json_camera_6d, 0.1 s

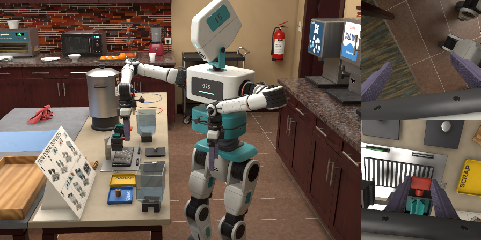R -276 88 2085, 2 95 33, 4 32 -94, 43. L 156 195 1863, 0 95 32, 22 -32 92, 128. Base. Camera 1713, 0 -95 -32
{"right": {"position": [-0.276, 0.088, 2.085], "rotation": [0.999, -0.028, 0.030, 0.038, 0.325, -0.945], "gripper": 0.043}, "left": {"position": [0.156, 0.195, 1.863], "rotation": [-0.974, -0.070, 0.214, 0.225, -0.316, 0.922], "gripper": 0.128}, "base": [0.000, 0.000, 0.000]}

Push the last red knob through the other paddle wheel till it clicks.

{"right": {"position": [-0.273, 0.089, 2.085], "rotation": [0.999, -0.016, 0.034, 0.038, 0.325, -0.945], "gripper": 0.055}, "left": {"position": [0.156, 0.195, 1.863], "rotation": [-0.974, -0.070, 0.214, 0.225, -0.316, 0.922], "gripper": 0.128}, "base": [0.000, 0.000, 0.000]}
